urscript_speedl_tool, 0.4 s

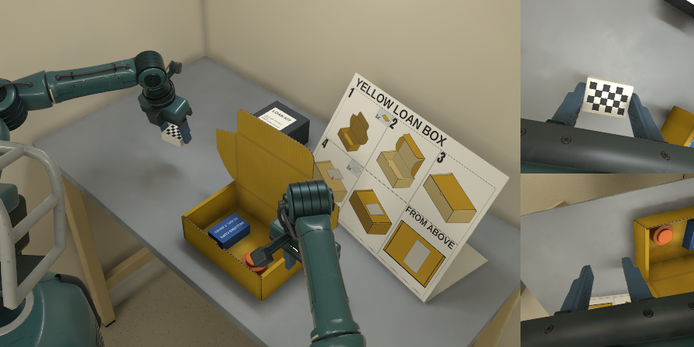R 73 825 659, 1 98 18, -74 -12 66, 40. L -197 883 1114, 14 97 21, 84 0 -55, 55. Base. Camera 1006, 0 67 74, 100 0 0

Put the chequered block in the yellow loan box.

speedl(in_tool([-0.049, 0.006, -0.009, -0.11, 0.17, 0.65]), a=5) # right
rq_move(163) # right
speedl(in_tool([-0.091, 0.211, -0.037, -0.03, 0.00, 0.14]), a=5) # left
rq_move(150) # left
set_base([0.000, 0.000, 0.000])
